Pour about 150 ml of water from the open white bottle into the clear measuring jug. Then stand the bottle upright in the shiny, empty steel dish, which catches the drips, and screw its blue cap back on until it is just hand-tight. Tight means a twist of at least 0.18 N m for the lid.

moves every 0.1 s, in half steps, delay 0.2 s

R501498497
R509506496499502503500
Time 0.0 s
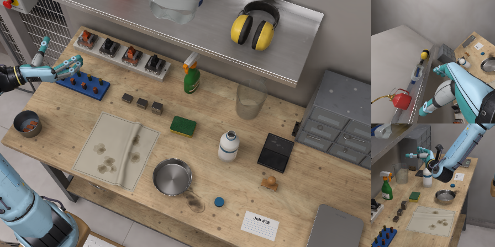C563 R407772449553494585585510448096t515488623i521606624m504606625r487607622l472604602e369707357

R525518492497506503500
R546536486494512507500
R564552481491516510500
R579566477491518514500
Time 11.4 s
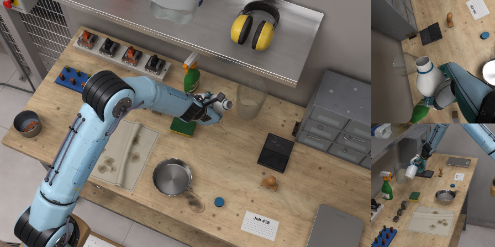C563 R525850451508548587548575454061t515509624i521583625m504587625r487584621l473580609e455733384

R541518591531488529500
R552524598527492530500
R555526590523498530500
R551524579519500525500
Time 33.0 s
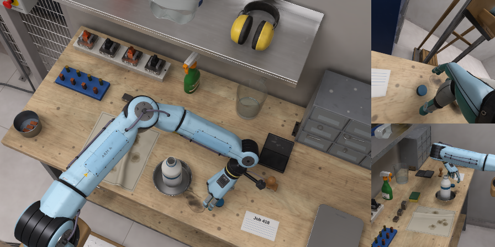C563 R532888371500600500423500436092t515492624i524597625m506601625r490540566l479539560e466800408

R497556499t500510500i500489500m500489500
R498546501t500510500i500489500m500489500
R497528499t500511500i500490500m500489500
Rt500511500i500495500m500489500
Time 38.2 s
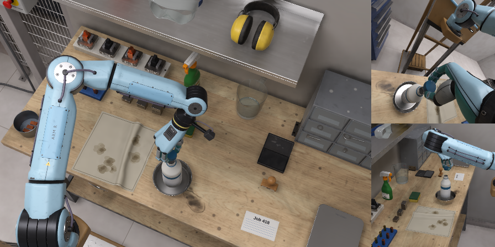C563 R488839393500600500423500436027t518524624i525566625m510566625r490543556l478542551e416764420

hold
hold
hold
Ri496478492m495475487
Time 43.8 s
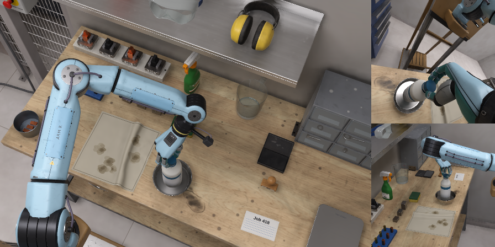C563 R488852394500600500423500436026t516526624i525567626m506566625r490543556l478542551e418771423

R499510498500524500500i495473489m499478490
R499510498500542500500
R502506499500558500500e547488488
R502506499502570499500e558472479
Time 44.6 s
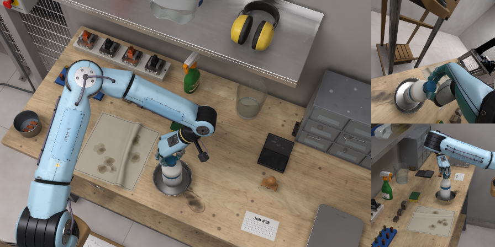C563 R488853394499600500401499488025t513525624i526565625m507566625r490543556l478542551e431765418

R501506497499584498500
R503508497501584497500
R503508497502586499500t509543480
R502508495499586498500
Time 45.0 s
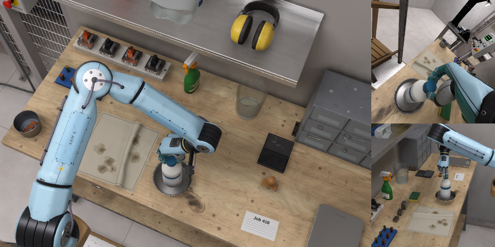C563 R489853394499600500408500538025t513525624i527565625m508566625r490543556l478542551e437758413

R502508495499586498500
R502508495499586498500e490488497
R502510493499586498500t510543480i493474489e485488500
R500510494499586498500e475490503
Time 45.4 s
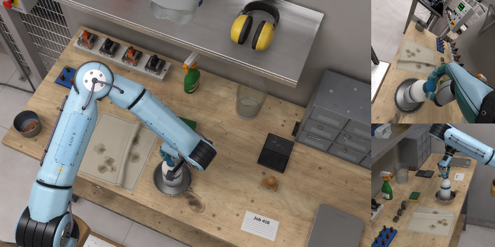C563 R489853394499600500439499579026t514525624i527565625m508566625r490543556l478542551e437754411

R499510492499586498500e469488504
R499510492498586501500i500474490m497480492e460488507
R497510493498584501500e454488508
R495512493498584501500t500544480m499482493e444488510
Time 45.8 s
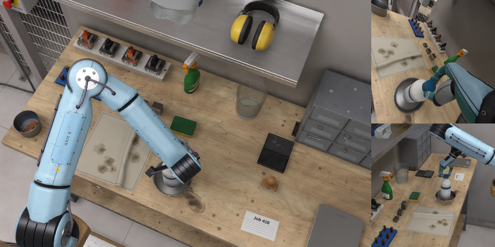C563 R490853393500600501487499599026t521524624i520567625m507564624r490543556l478542551e432751411

R495512493497586499500e433492511
R495514493497586499500e425494512
R493514494497586499500t503544479i496476491m499480490e417500514
R493516494497586499500e409506515
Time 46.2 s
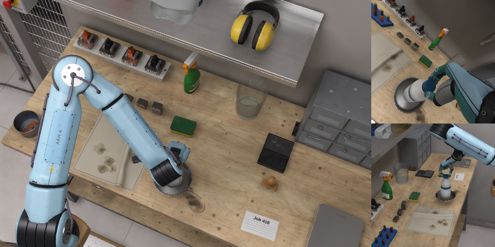C563 R490854393500600501537499593026t516525624i525567625m507565625r490543556l478542551e421748412

R493516494498586501500e407506511
R493518494498584501500
R493520494498584501500
R492520497498586501500
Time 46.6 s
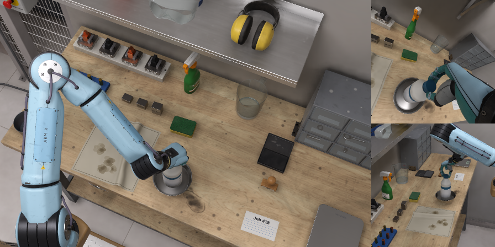C563 R490854392500600501578499562026t513526624i525567625m509566625r490543556l478542551e406746412

R492522497496586501500e441484487
R492524497496586501500e466472479
R493524498496584501500
R493524498496584501500
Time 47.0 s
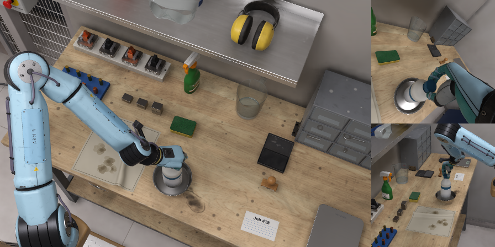C563 R489854392500600501599500515025t512526624i525566625m509565624r490543556l478542551e396740408

R493524498496584501500
R493524498498586501500
R494524500498586501500
R494522500498584501500
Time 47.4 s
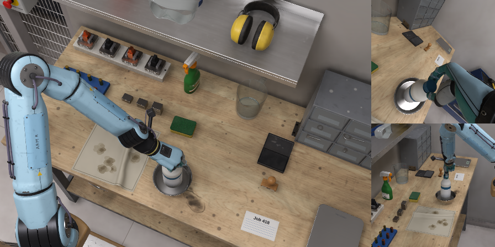C563 R489855392500600501593500464025t511526623i525566625m509565624r490543556l478542551e404728398

R492522501497584503500
R492522501497584503500
R494522502499586503500
R494522502499586503500e559534524
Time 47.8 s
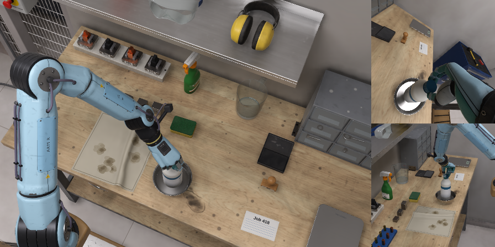C563 R488855392501600501563500423025t510526623i525566625m509565624r490543556l478542551e413727397

R494522502499584503500t511543480i495479492
R494522502500578504500
R494522502501570502500
R495522504501560502500
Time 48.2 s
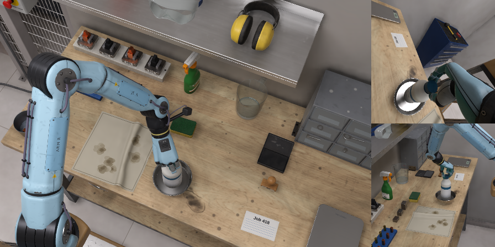C563 R488855392501600500518500402023t503527622i524564624m510566624r490543556l478542551e422731400

R495520504501550502500
R495520504503538501500
R497520503503528501500t519541482
R495520504503516501500
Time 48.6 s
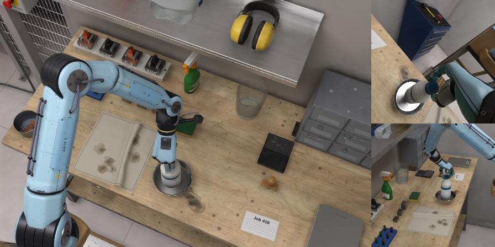C563 R488855392500600499486499401021t498528621i524562624m510566624r490543556l478542551e427734401

R497520503
hold
hold
R497510499t512522495i498491498m497489497
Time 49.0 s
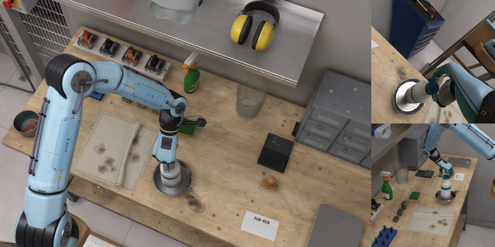C563 R488855392500600499479499402020t497529620i524562623m510566623r490543556l478542551e428735401

R499502496t501500500i500500501m500499500
R499500496t500499500i500501500m501500500
R499500496m501500500
Rt501501500i500501500m500501500
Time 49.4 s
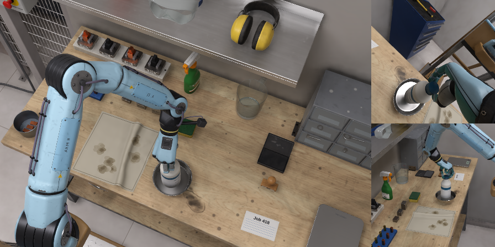C563 R488855392500600500479500402024t496526621i524562624m510567624r490543556l478542551e428735401

Rt501500500i500501500m500501500
R499498498t502496500i500506500m500505500
R499494498t511491503i500513501m499510501r500499502l500499501
R499480498t518487503i499516501m498512501r500498506l501498505
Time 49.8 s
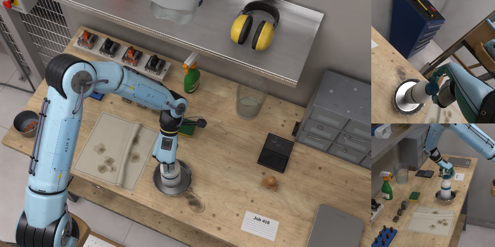C563 R488855392500600500479500402028t496524621i524565624m510569624r490543556l478542551e428734400

R499464498t517487503i500515501m497512501r500498504l501498504
R497442499t509490501i500512500m498511500r500498507l501498504
R497428499t503491500i500511500m498511500r500499505l500499505
R497420499i500506500m499507500e484454459
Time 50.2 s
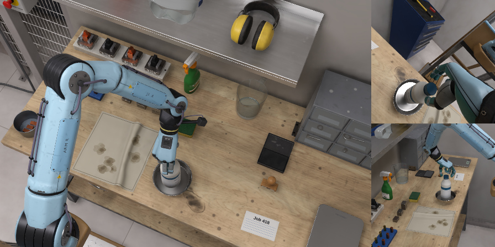C563 R488850392500600500479500402059t514510624i524584625m507584625r490541561l479539555e427731398

R499422498t500497500m499502500r500500502
R499432498
R499448498
R499468498
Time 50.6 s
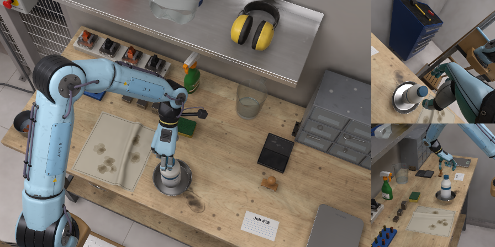C563 R488836392500600500479500402070t514504624i524590625m506590625r490540566l478539559e424723391

hold
Rt501500500
hold
hold
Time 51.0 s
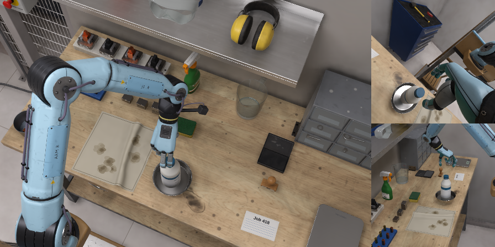C563 R488832392500600500479500402070t515504624i524590625m506590625r490540566l478539559e423722389

hold
hold
hold
hold
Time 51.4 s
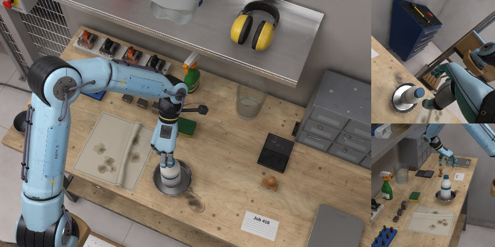C563 R488832392500600500479500402070t515504624i524590625m506590625r490540566l478539559e423722389

hold
hold
hold
hold
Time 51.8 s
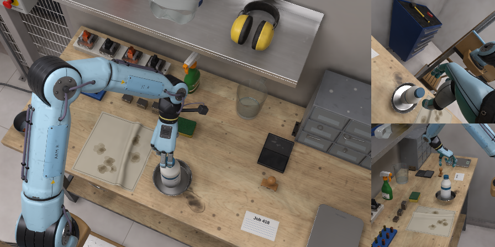C563 R488832392500600500479500402070t515504624i524590625m506590625r490540566l478539559e423722389

hold
hold
hold
hold
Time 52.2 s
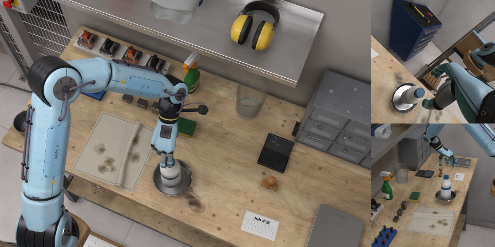C563 R488832392500600500479500402070t515504624i524590625m506590625r490540566l478539559e423722389

hold
hold
hold
hold
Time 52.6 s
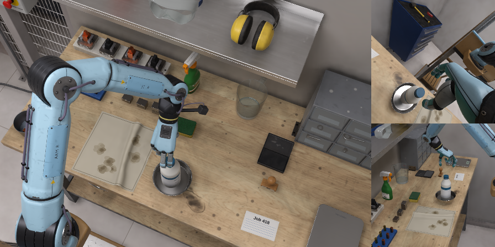C563 R488832392500600500479500402070t515504624i524590625m506590625r490540566l478539559e423722389

done
